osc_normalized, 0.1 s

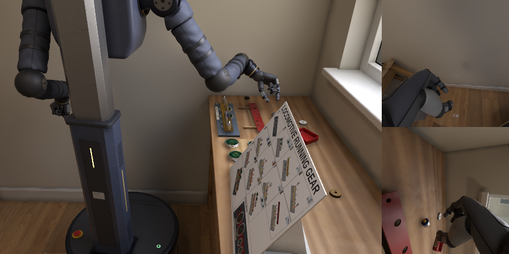R 332 -637 840, -61 -36 -70, 50 -86 0, 21, tips 15 22 124, 15 72 125, 7 44 74, -10 40 66, -21 39 60. L 204 317 706, 0 0 -100, -70 -72 0, 10, tips 15 -29 124, 15 -64 126, 6 -44 74, -10 -40 66, -22 -39 59. Base. Camera -1017 -492 1418, 86 14 -49, 17 -99 1

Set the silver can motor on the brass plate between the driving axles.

[-0.009, -0.004, -0.016, 0.000, 0.000, 0.000, 0.56, 0.000, 0.000, 0.000, 0.000, 0.000, 0.000, 0.000, 0.000, 0.000, 0.000, 0.000, 0.000, 0.000, 0.000, 0.000, 0.000, 0.000, 0.000, 0.000, 0.000, 0.000, 0.79, 0.000, 0.000, 0.000, 0.000, 0.000, 0.000, 0.000, 0.000, 0.000, 0.000, 0.000, 0.000, 0.000, 0.000, 0.000, 0.000, 0.000, 0.000]
